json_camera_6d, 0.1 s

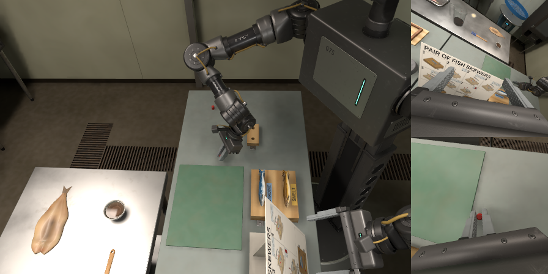R 63 78 1392, -38 70 61, -32 -72 62, 13. L 250 240 748, -70 34 63, -5 -90 43, 110. Base. Camera 1164, -8 -63 -77
{"right": {"position": [0.063, 0.078, 1.392], "rotation": [-0.867, -0.035, -0.498, -0.325, -0.718, 0.616], "gripper": 0.013}, "left": {"position": [0.250, 0.240, 0.748], "rotation": [-0.716, -0.266, -0.646, -0.049, -0.903, 0.427], "gripper": 0.110}, "base": [0.000, 0.000, 0.000]}

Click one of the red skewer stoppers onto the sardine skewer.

{"right": {"position": [0.083, 0.094, 1.358], "rotation": [-0.751, 0.123, -0.649, -0.578, -0.597, 0.556], "gripper": 0.000}, "left": {"position": [0.250, 0.241, 0.748], "rotation": [-0.716, -0.267, -0.646, -0.048, -0.903, 0.427], "gripper": 0.110}, "base": [0.000, 0.000, 0.000]}
